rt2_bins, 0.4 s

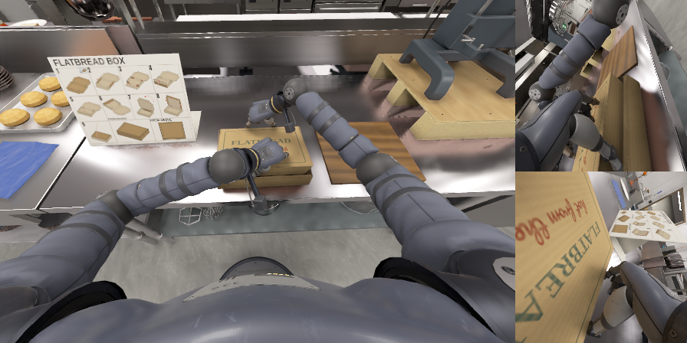R 648 -48 48, 37 -1 -93, 3 100 0, 63, tips 15 -8 122, 15 96 126, 6 44 74, -10 40 66, -21 39 60. L 441 -72 85, 42 -9 -90, -39 88 -27, 81, tips 18 22 117, 16 -104 124, 6 -44 74, -10 -40 66, -22 -40 59. Base. Head -4 57. Camera 119 -5 538, 54 -4 -84, -7 -100 0

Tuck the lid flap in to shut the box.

0 128 128 128 128 128 128 89 128 128 128 128 128 128 128 128 128 128 128 128 128 128 128 127 127 124 149 135 131 81 128 128 128 128 128 128 128 128 128 128 128 128 128 128 128 128 128 128 128 128
